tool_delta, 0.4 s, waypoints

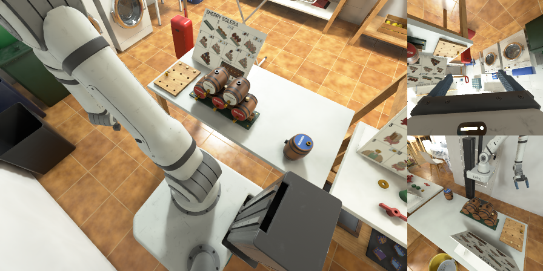R -340 594 534, -7 52 85, -100 -1 -7, 108. Base. Head -55 61. Camera 833, 0 87 49, 100 0 0

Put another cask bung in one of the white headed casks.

R500500501500500500500 B577500474
